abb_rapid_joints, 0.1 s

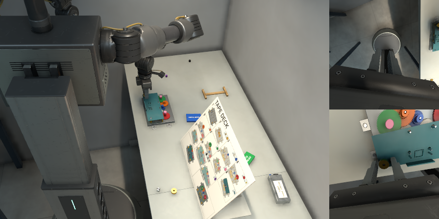R joints 72 45 -118 112 -56 -26 -129, 372 -308 55, 0 0 -100, -98 -19 0, 33. L joints 110 -2 -105 119 -67 10 10, 371 5 314, 0 0 -100, -34 -94 0, 19. Torso joints 929. Base. Camera -882 -363 1231, 70 -2 -72, -3 -100 1
T_ROB_R: MoveAbsJ [72.3,44.9,-117.9,112.4,-55.6,-26.4,-128.6], vmax, fine, tool0;
T_ROB_R: g_MoveTo 33.3;
T_ROB_L: MoveAbsJ [109.6,-1.7,-105.0,119.1,-67.1,9.9,10.3], vmax, fine, tool0;
T_ROB_L: g_MoveTo 18.6;
Set_torso [929.1];
Set_base [0.0,0.0,0.0];

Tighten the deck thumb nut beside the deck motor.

T_ROB_R: MoveAbsJ [73.5,44.5,-119.9,112.5,-54.2,-26.0,-152.4], vmax, fine, tool0;
T_ROB_R: g_MoveTo 0.3;
Set_base [0.1,0.0,0.0];
